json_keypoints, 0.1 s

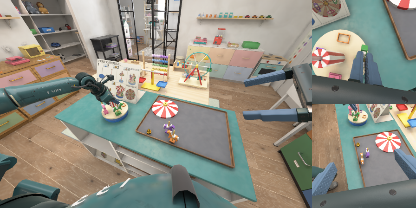R 364 -178 399, 35 73 -58, 94 -29 20, 110. L 538 337 159, 43 -24 -87, -67 -73 -13, 5. Base. Camera 112 16 558, 74 14 -66, 19 -98 0
{"right": {"points": [322.1, -266.2, 468.6, 303.6, -159.5, 385.6, 425.2, -197.4, 411.4]}, "left": {"points": [486.5, 366.3, 263.6, 529.6, 328.0, 157.6, 546.7, 346.5, 161.0]}, "base": [0.0, 0.0, 0.000]}

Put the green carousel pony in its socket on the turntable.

{"right": {"points": [322.0, -266.2, 468.6, 303.5, -159.4, 385.6, 425.1, -197.4, 411.5]}, "left": {"points": [486.9, 376.5, 261.7, 532.0, 335.1, 158.0, 545.4, 349.7, 159.9]}}
